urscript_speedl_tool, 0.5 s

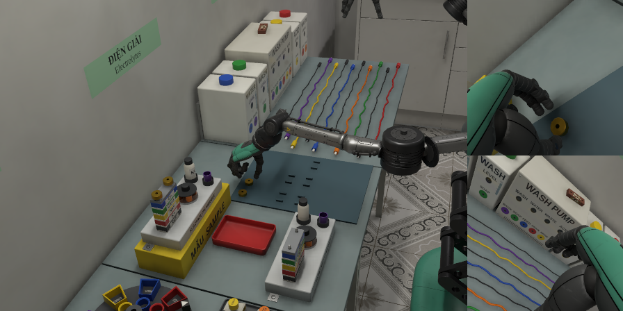R 388 590 1679, 0 100 0, -94 0 35, 96, tips 15 -12 123, 21 106 124, 4 106 125, -13 107 122, -28 104 102. L -31 883 1211, 0 100 0, 93 -1 -37, 35, tips 15 -22 124, 24 -72 125, 6 -72 125, -10 -40 66, -21 -39 60. Base. Camera 929, -5 56 83, 100 8 0

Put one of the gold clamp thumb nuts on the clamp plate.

speedl(in_tool([0.000, 0.000, 0.000, 0.00, 0.00, 0.00]), a=5) # right
rq_move(0) # right
set_thumb([0.000, 0.000, 0.000]) # right
set_index([0.000, 0.000, 0.000]) # right
set_middle([0.000, 0.000, 0.000]) # right
set_ring([0.000, 0.000, 0.000]) # right
set_little([0.000, 0.000, 0.000]) # right
speedl(in_tool([0.001, -0.002, 0.046, 0.01, 0.01, 0.00]), a=5) # left
rq_move(164) # left
set_thumb([0.000, 0.000, 0.000]) # left
set_index([0.000, 0.000, 0.000]) # left
set_middle([0.000, 0.000, 0.000]) # left
set_ring([0.000, 0.000, 0.000]) # left
set_little([0.000, 0.000, 0.000]) # left
set_base([0.000, 0.000, 0.000])
